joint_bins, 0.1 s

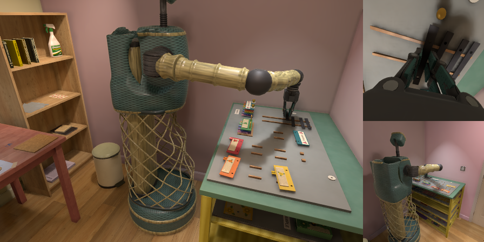R joints 87 17 84 80 -92 -82 -21, 825 70 73, 1 0 -100, 99 -10 1, 18. Torso joints 711. Base. Camera 470 -1342 632, -20 88 -43, 97 23 0

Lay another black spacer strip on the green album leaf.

130 131 129 134 129 126 130 20 131 128 128 128
